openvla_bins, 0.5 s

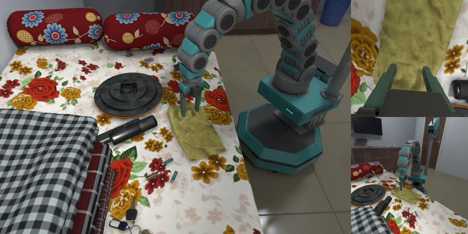R 55 -23 1025, 1 71 70, -88 34 -34, 49. Camera 771, -1 -71 -70

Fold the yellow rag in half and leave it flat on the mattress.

113 115 143 127 78 78 167
